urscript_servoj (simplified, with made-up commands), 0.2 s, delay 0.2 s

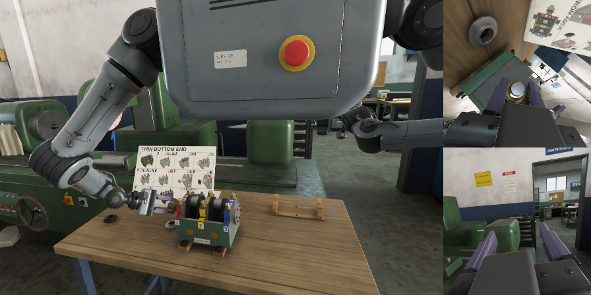R joints 20 54 -64 125 55 -19 23, 534 -206 1275, 97 16 19, 14 -98 10, 80. L joints -32 33 22 76 -68 26 103, 258 389 912, 58 -71 -41, 57 -1 82, 37. Torso joints 620. Base. Camera -452 -54 1370, 92 29 -28, 29 -96 -5
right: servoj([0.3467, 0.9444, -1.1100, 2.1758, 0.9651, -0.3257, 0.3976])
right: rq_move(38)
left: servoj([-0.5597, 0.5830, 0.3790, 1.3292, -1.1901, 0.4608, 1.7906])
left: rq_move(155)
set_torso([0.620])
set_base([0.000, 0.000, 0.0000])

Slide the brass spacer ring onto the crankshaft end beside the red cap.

right: servoj([0.3476, 0.9455, -1.1094, 2.1757, 0.9640, -0.3264, 0.3988])
left: servoj([-0.5671, 0.5582, 0.3803, 1.3634, -1.1752, 0.4343, 1.8024])
left: rq_move(255)
set_base([0.000, 0.000, -0.0001])
